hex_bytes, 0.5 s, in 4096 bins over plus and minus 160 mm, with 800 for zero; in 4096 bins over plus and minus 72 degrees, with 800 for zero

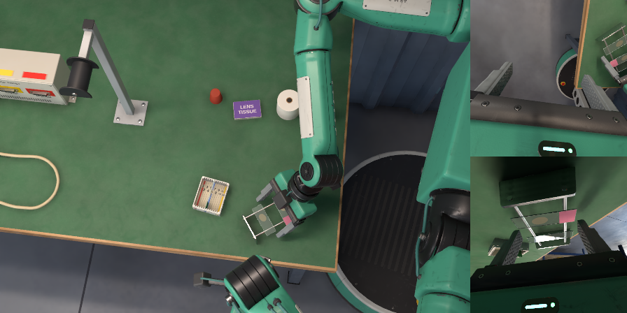R 45 1368 340, -48 84 -25, 47 0 -88, 88. L -2 1194 131, 0 100 0, 33 0 94, 110. Camera 1403, -3 94 34, 100 3 0

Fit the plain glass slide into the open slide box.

80C7FB809800804800483800800800800800800000
